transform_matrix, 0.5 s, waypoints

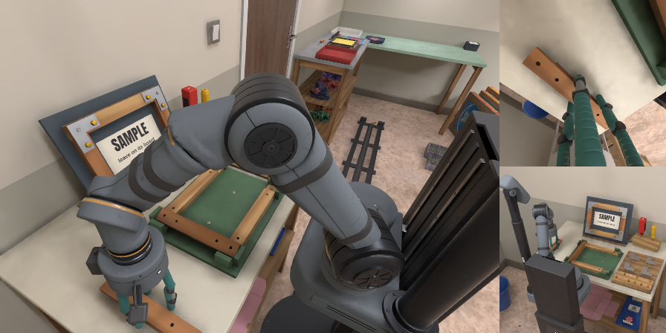R 385 339 10, 0 0 -100, 0 -100 0, 60. Base. Camera 124 487 582, 32 -72 -62, -89 -46 7
matrix: 1.000 -0.001 -0.003 0.385 -0.001 -1.000 0.001 0.339 -0.003 -0.001 -1.000 0.010; gripper: 0.060
base: 0.000 0.000 0.000

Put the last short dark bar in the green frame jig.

matrix: 1.000 -0.001 -0.001 0.385 -0.001 -1.000 0.002 0.339 -0.001 -0.002 -1.000 0.009; gripper: 0.046
